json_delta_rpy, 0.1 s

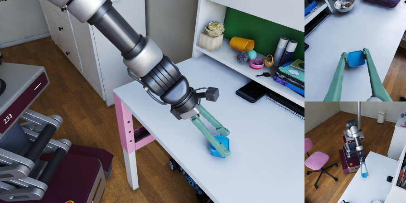R 793 -34 43, 68 -3 -73, -5 -100 -1, 53. Camera 675 -447 521, -14 74 -65, 99 17 -1

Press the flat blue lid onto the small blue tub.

{"arm": {"position": {"x": -0.1, "y": 0.0, "z": -3.2}, "rotation": {"roll": -0.2, "pitch": -0.3, "yaw": 0.1}, "grip": 0.46}}
